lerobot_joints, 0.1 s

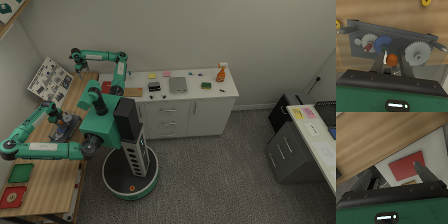R joints 114 79 -90 111 -77 111 -141, 457 -463 214, 0 0 -100, -8 -100 0, 110. L joints 116 24 -101 117 111 -79 89, 442 29 137, 1 0 -100, 0 -100 0, 39. Torso joints 518. Base. Camera -552 720 1406, 13 -60 -79, -98 -20 0
{"right_j1.pos": 114.5, "right_j2.pos": 79.0, "right_j3.pos": -89.6, "right_j4.pos": 110.8, "right_j5.pos": -76.6, "right_j6.pos": 110.6, "right_j7.pos": -141.4, "right_grip.pos": 100, "left_j1.pos": 116.0, "left_j2.pos": 23.9, "left_j3.pos": -101.5, "left_j4.pos": 116.6, "left_j5.pos": 110.7, "left_j6.pos": -79.5, "left_j7.pos": 88.5, "left_grip.pos": 35, "t1.pos": 518.0, "forward.pos": 0.0, "left.pos": 0.0, "turn_left.pos": 0.0}

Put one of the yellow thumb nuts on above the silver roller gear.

{"right_j1.pos": 114.5, "right_j2.pos": 79.1, "right_j3.pos": -89.6, "right_j4.pos": 110.8, "right_j5.pos": -76.6, "right_j6.pos": 110.6, "right_j7.pos": -141.4, "right_grip.pos": 100, "left_j1.pos": 116.5, "left_j2.pos": 24.1, "left_j3.pos": -100.9, "left_j4.pos": 116.4, "left_j5.pos": 111.5, "left_j6.pos": -80.1, "left_j7.pos": 88.2, "left_grip.pos": 38, "t1.pos": 518.1, "forward.pos": 0.0, "left.pos": -0.1, "turn_left.pos": 0.0}
